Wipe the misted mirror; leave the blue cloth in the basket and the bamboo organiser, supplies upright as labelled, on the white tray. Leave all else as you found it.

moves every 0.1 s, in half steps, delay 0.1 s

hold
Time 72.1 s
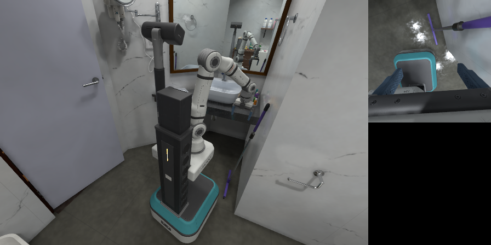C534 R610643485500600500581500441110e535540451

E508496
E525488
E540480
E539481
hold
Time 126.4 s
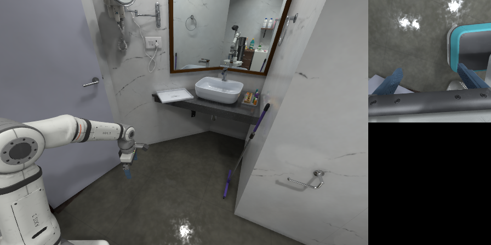C534 R440661381500600500501500400110e411555307

E408492
E438494
hold
hold
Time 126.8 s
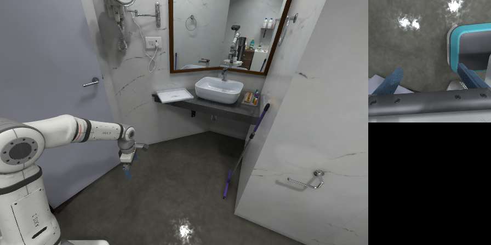C534 R440661381500600500501500400110e411555307

hold
hold
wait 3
R500498500
R500490500e500490500
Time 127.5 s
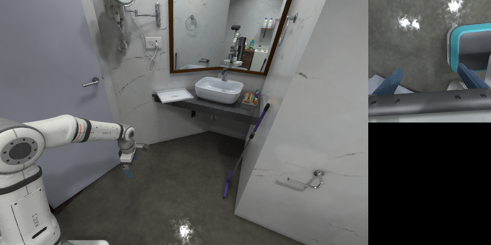C534 R440661381500600500501500400110e411555307

R500478500e500478500
R500466500e500464502
R500456500e500458500
R500448500e498454496
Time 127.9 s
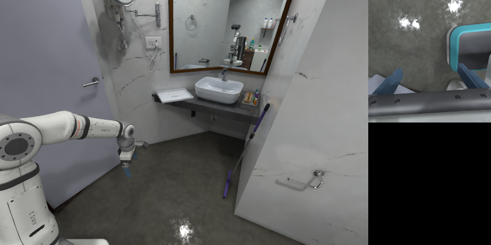C534 R440656381500600500501500400110e411548307

R500446500e498456496
R500452500e498456498
R500456500e500458500
R500460500e500458502
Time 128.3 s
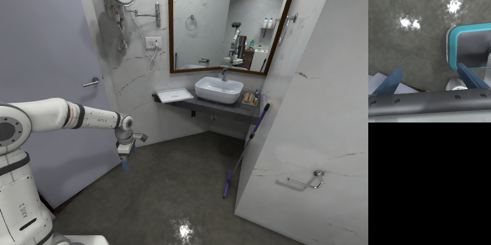C534 R440645381500600500501500400110e411539307

R500460500e500458500
R500458500e500458500
R500456500e500458498
R500460500e500458500
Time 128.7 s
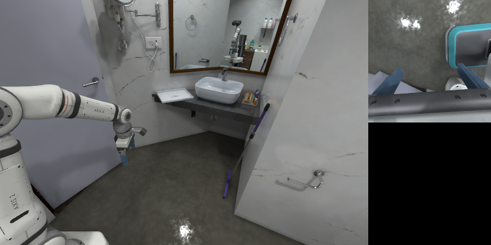C534 R440636382500600500501500400110e411530307

R500462500e500458500
R500458500e500458500
R500456500e500458498
R500458500e500458500
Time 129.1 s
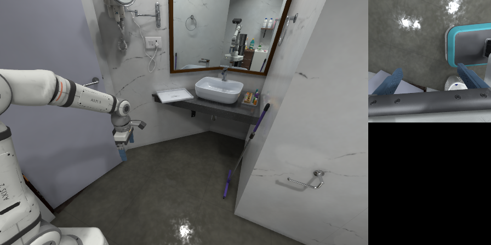C534 R440627382500600500501500400110e411521307

R500458500e500458500
R500460500e500458500
R500466500e502460502
R500478500e503464506
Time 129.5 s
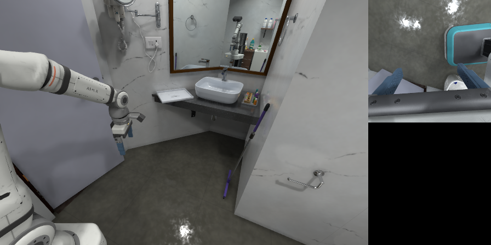C534 R440620382500600500501500400110e411515307

R500490500
hold
hold
hold
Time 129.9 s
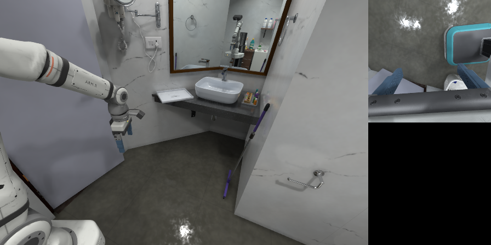C534 R440617382500600500501500400110e412510308

hold
hold
B503500496
B510500488
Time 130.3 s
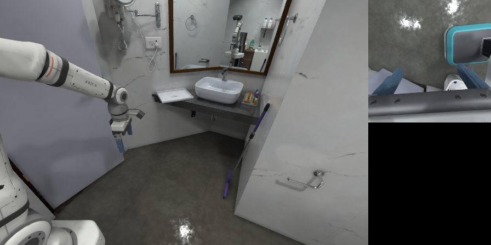C534 R440617382500600500501500400110e412510308

B517500475
R502500502 B524499462
B531499449
R502500500 B537497438
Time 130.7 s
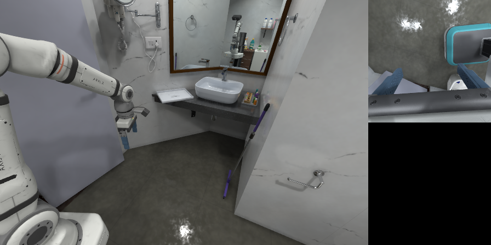C534 R445616387500600500496500400110e413510314

B543497427
B547496420
R500500500 B551494412
B553493406
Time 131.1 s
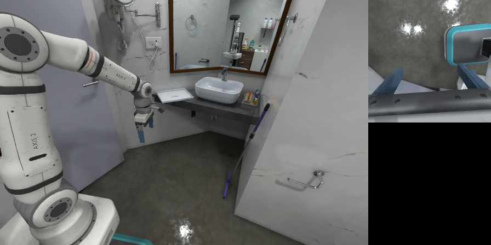C534 R467617400500600500479500402110e423510334

R502500498 B554492404
B554490408
B554488414
B550489422
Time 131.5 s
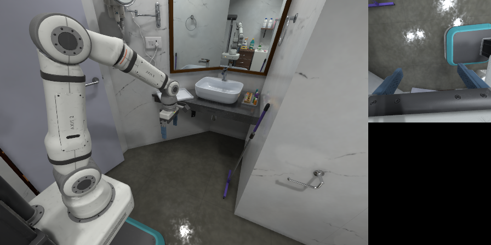C534 R496617405500600500456500410110e436510352

B547486432
B543483445
R504502503 B537484450
B531482460
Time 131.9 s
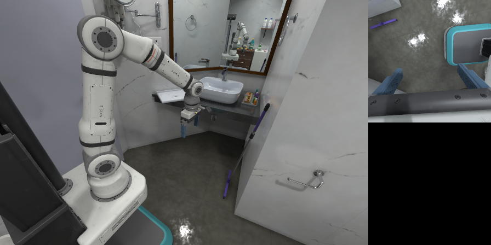C534 R516617405499600500441499419110e447510362

B527480474
R500500500 B520479482
B513479493
B507478504
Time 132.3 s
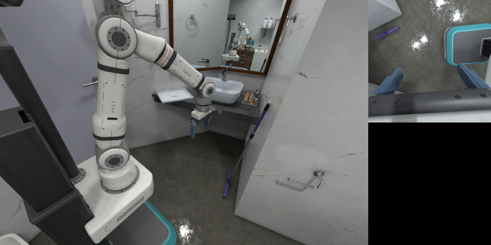C534 R526617404500600500434500425110e456510368

R499500498 B507477506
B509477507
B512478508
B515478509
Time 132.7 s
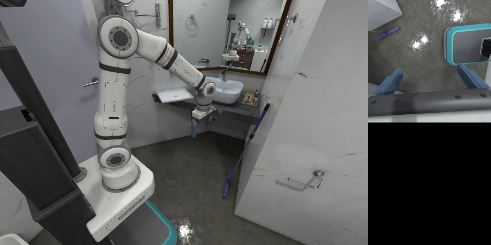C534 R527617405500600500434500425110e456510369

R501500502 B519478513
B522478517
B525479521
B528479523
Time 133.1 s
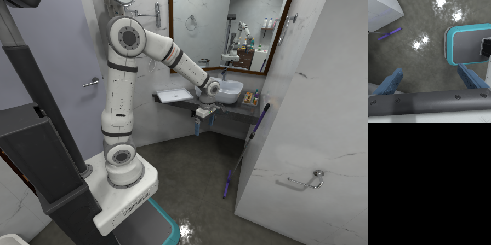C534 R533617410500600500433500426110e462510375

B531479525
B534480528
B537481531
B539482534
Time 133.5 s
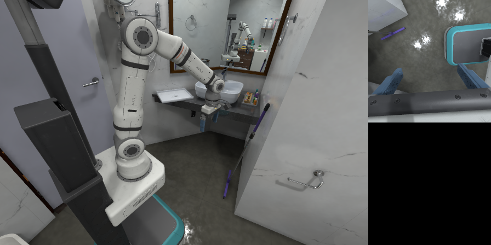C534 R541617419500600500433500426110e471510384

R498500501 B542483537
B545484540
B547485541
B550486542
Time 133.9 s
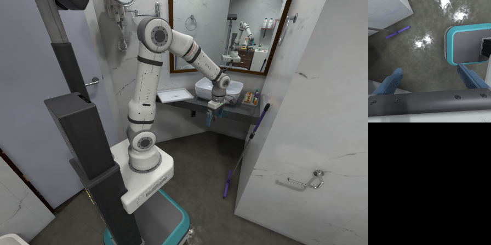C534 R550617431500600500434500425110e478510393

B552488543
R501500502 B554489544
B555490545
B557492546
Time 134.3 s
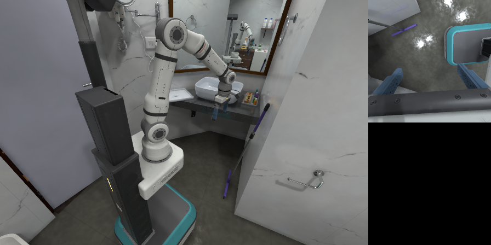C534 R563617451500600500436500423110e494510413

B558494546
B559495547
B559497547
B560498547
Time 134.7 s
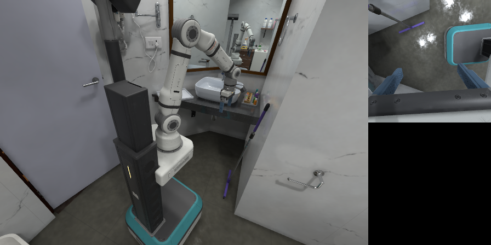C534 R574617470500600500438500421110e504510428

B561500545
B561501543
B561502540
B560503536
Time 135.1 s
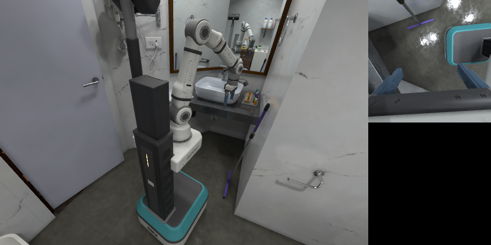C534 R587617499500600500443500418110e522510454

B560504533
B560505529
B560506526
B559506522
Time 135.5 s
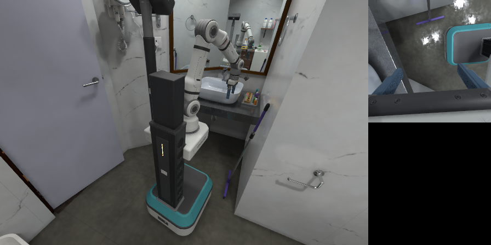C534 R596617522500600500448500415110e531510471

B558506517
B557506512
B557506509
R500500500 B556506505
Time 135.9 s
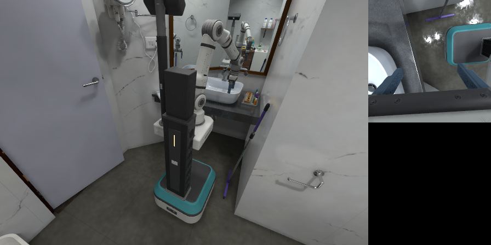C534 R604617551500600500453500412110e544510500

B554506502
B551506499
B550506498
B549505497
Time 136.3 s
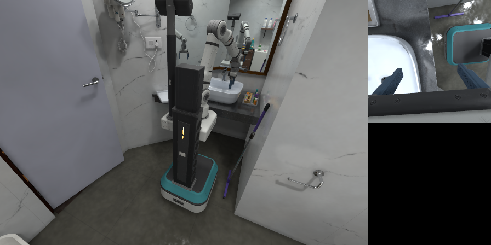C534 R611617571500600500456500410110e551510515

B547505497
B544505498
B542505497
B540505495
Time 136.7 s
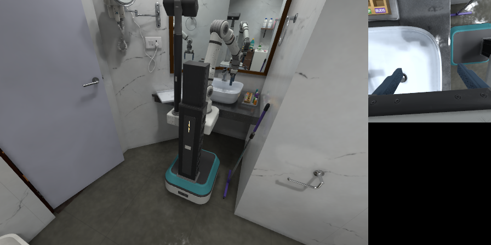C534 R618617594500600500459500409110e561510538

B537504495
B534504494
B532504495
B530505495
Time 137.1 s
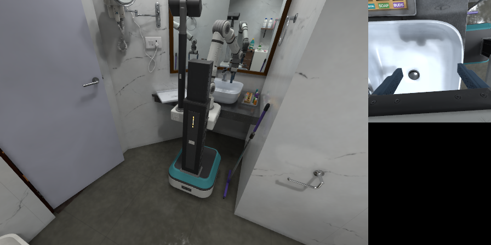C534 R622617609500600500461500408110e567510552

B527504494
B523504492
B520504493
B518504494
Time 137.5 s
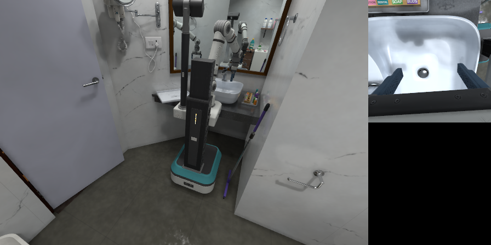C534 R625617619500600500461500408110e570510562

B515504495
B511504496
B508504496
B505504496
